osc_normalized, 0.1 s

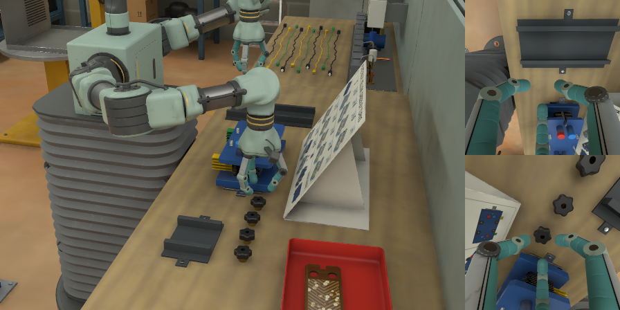R 503 -338 65, 1 0 -100, -100 -1 -1, 44, tips 0 -30 147, 26 15 146, -26 15 147. L 370 164 174, 0 0 -100, 86 50 0, 43, tips 0 29 147, 26 -15 146, -25 -15 146. Base. Camera 687 -1395 692, -20 87 -46, 97 23 1

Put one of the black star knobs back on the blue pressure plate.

[0.008, -0.006, -0.048, 0.000, 0.000, 0.000, 0.39, 0.000, 0.000, 0.000, 0.000, 0.000, 0.000, 0.000, 0.000, 0.000, 0.000, 0.000, 0.000, 0.000, 0.000, 0.000, 0.39, 0.000, 0.000, 0.000, 0.000, 0.000, 0.000, 0.000, 0.000, 0.000, 0.000, 0.000, 0.000]
